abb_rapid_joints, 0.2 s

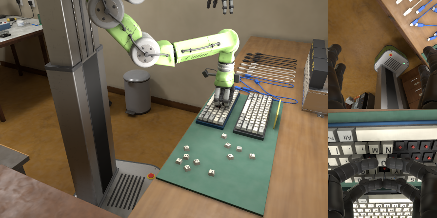R joints -29 8 18 69 139 114 95, 484 11 838, 7 -3 -100, 24 97 -1, 9, tips 18 -13 131, 18 12 131, -18 7 130, -18 -6 130. L joints 39 -5 93 30 106 163 -168, 424 476 1116, 0 0 -100, 56 -83 0, 126, tips 18 74 147, 18 -74 147, -18 -74 147, -18 74 147. Torso joints 807. Base. Camera 429 -938 1378, -17 84 -52, 98 20 0
T_ROB_R: MoveAbsJ [-29.2,8.3,18.4,69.3,139.1,113.7,95.4], vmax, fine, tool0;
T_ROB_R: g_MoveTo 9.1;
T_ROB_R: Set_thumb [18.4,-12.8,131.5];
T_ROB_R: Set_index [18.4,12.3,131.0];
T_ROB_R: Set_middle [-18.4,6.7,129.7];
T_ROB_R: Set_ring [-18.4,-6.5,129.7];
T_ROB_L: MoveAbsJ [39.1,-5.4,93.4,30.2,106.3,163.5,-168.4], vmax, fine, tool0;
T_ROB_L: g_MoveTo 126.1;
T_ROB_L: Set_thumb [18.4,74.0,146.6];
T_ROB_L: Set_index [18.4,-74.1,146.5];
T_ROB_L: Set_middle [-18.4,-74.1,146.5];
T_ROB_L: Set_ring [-18.4,74.1,146.5];
Set_torso [807.4];
Set_base [0.0,0.0,0.0];

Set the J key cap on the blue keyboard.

T_ROB_R: MoveAbsJ [-29.1,8.0,18.5,69.6,139.1,113.7,95.2], vmax, fine, tool0;
T_ROB_R: g_MoveTo 10.9;
T_ROB_R: Set_thumb [18.4,-14.3,131.5];
T_ROB_R: Set_index [18.4,13.8,131.0];
T_ROB_R: Set_middle [-18.4,8.2,129.7];
T_ROB_R: Set_ring [-18.4,-8.0,129.7];
Set_base [-0.1,0.0,0.0];
